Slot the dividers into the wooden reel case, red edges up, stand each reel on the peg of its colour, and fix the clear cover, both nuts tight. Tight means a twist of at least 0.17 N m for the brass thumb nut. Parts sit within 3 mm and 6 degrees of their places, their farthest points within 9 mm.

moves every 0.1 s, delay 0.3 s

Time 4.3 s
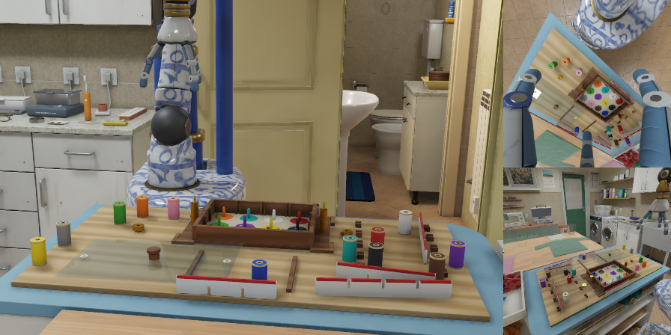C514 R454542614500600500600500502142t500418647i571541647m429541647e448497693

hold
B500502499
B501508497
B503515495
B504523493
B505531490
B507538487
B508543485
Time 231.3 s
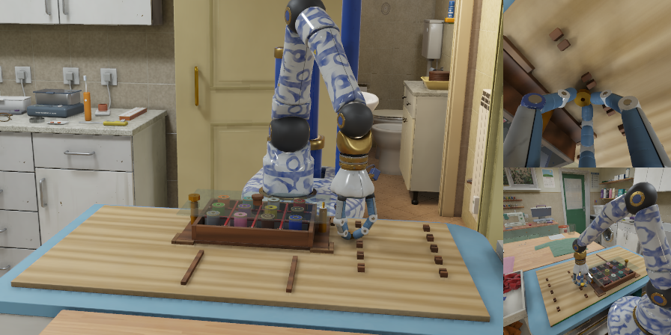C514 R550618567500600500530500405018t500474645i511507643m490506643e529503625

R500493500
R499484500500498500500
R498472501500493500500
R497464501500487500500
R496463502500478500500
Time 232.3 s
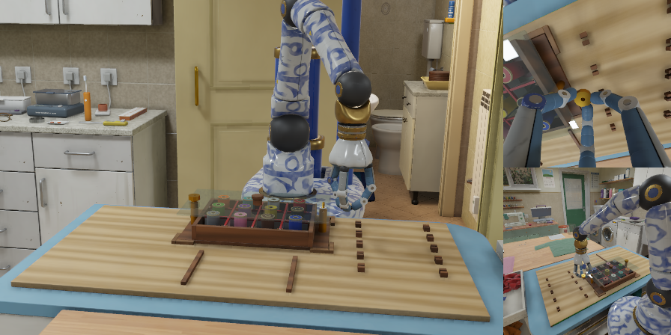C514 R549600568500600500557499418018t500474645i511507643m490506643e526499636

R493495504500466501500
R493497504500466501500
R493498505500465501500
R494499505500465501500m512491493
R493500505500466501500
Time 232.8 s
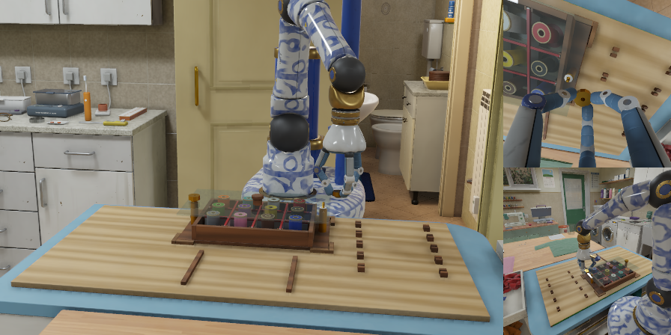C514 R545595570499600498594500467018t500474645i511507643m490506643e525498642

R493500505500466502500
R493500505500465502500
R494501505500465501500
R493502504500466501500
R493502504500466502500
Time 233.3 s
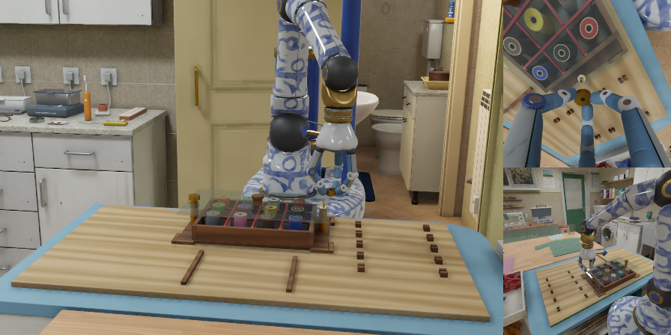C514 R541594573498600498594503535018t500474645i511507643m490506644e525497646

R494502504500469502500
R495503504500473501500
R496503503500480501500
R497504502500487501500
R499503501500493500500
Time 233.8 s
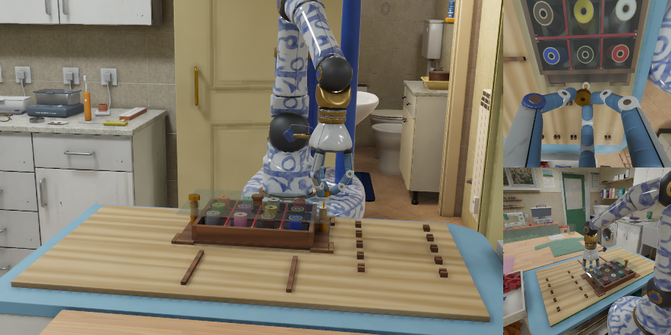C514 R538595575497600497562504578018t500474645i511507643m490506644e525497648

R500502500
R500501500
hold
hold
hold
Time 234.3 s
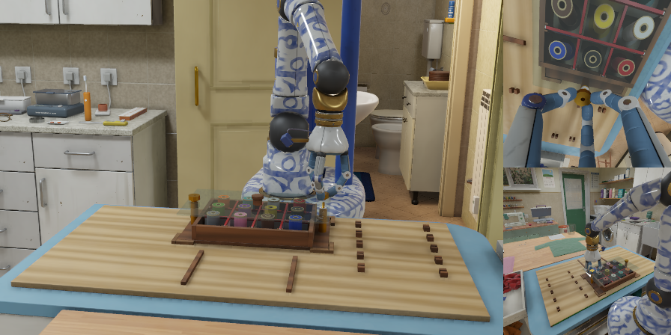C514 R537597576498600496543504590018t500474645i511507643m490506644e525497649

hold
R500500500t500514494i488491493
R501501501
R502503501500500499500
R502504500
R501505500
R501505500
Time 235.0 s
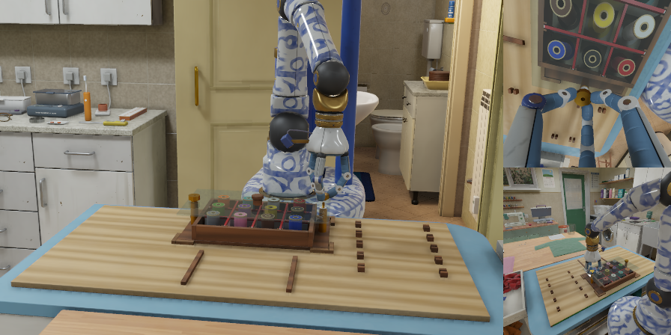C514 R537598576498600496543504590018t500474645i512507644m490506644e525497648

R500504500
R500504500i486491492m511491493
R500504500
R500503500
R500502500
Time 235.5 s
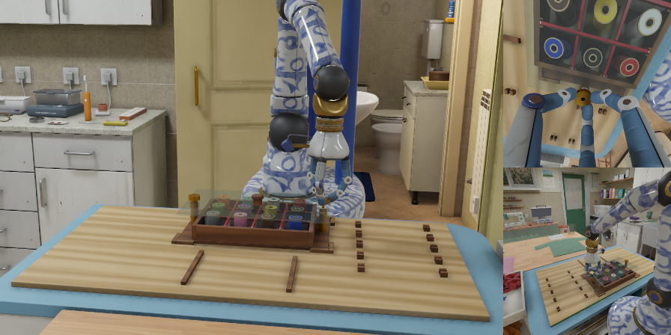C514 R538600576498600496544504590018t500474645i512507644m490506644e525497647

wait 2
Rt500507497i493495496m506496496
Rt500499500i499500500m501500500
Ri501500500m499500500
Rt500499500i501501500m498501500
R500500500t500499500i502501500m498501500
Rt500498500i502501500m497501500
Rt500494500i510506501m490505501
Rt500494501i511506502m488507502
